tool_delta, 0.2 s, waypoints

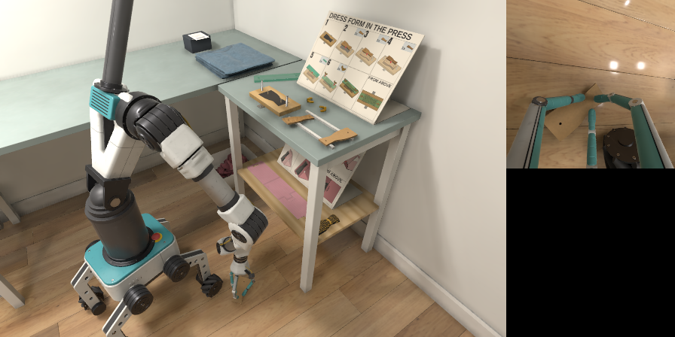R -129 1348 750, -10 96 -25, -98 -14 -13, 24, tips 0 -20 199, 12 7 197, -17 13 199. Base. Camera 1382, -3 63 77, 100 5 0

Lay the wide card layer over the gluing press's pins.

R510506458500500500485t500504499i501500500m505494498 B500500500
